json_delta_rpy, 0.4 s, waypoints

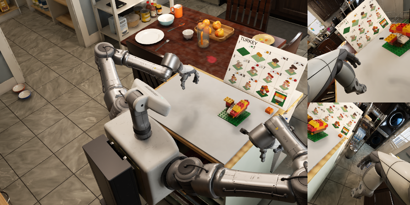R 503 -259 156, 0 0 -100, 100 0 0, 74, tips 11 6 134, 25 96 135, 7 96 135, -11 43 71. L 568 333 155, 0 0 -100, -100 0 0, 66, tips 12 -10 134, 26 -94 135, 7 -92 135, -11 -44 71. Base. Camera -313 -732 1291, 38 64 -67, 80 -59 -11

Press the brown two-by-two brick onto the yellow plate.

{"right": {"position": {"x": -0.1, "y": 0.3, "z": 0.1}, "rotation": {"roll": -0.1, "pitch": 0.0, "yaw": 0.1}, "thumb": {"thumb_x": 0.3, "thumb_y": -0.3, "thumb_z": 0.0}, "index": {"index_x": 0.5, "index_y": -0.2, "index_z": 0.0}, "middle": {"middle_x": 0.0, "middle_y": -0.7, "middle_z": 0.0}, "ring": {"ring_x": 0.0, "ring_y": 0.3, "ring_z": -0.2}}, "left": {"position": {"x": -72.4, "y": 130.5, "z": -64.4}, "rotation": {"roll": 0.1, "pitch": -0.1, "yaw": -4.8}, "grip": 0.65, "thumb": {"thumb_x": -0.1, "thumb_y": 0.5, "thumb_z": 0.0}, "index": {"index_x": 0.0, "index_y": 1.0, "index_z": 0.0}, "ring": {"ring_x": 0.0, "ring_y": 1.0, "ring_z": 0.4}}, "base": {"forward": 0.0, "left": -0.1, "turn_left": 0.0}}
